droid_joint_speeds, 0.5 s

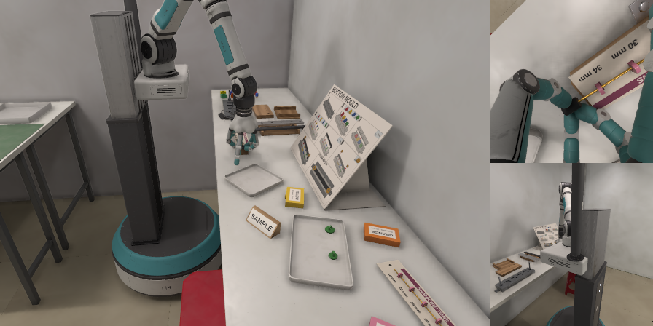R joints 46 35 119 7 29 -51, 374 -299 833, 0 8 -100, 100 -3 0, 9, tips 0 -13 132, 107 -35 134, 7 10 131, -7 10 132, -107 -35 134. Torso joints 700. Base. Camera 239 -1378 1366, 11 87 -48, 99 -13 0

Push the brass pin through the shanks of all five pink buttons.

[0.00, 0.00, 0.00, 0.00, 0.00, 0.00, 0.93, 0.000, -0.019, 0.013, -0.001, 0.001, 0.001, 0.009, 0.017, 0.010, -0.009, 0.017, 0.010, 0.003, 0.000, 0.000, 0.000, 0.000, 0.000, 0.000]
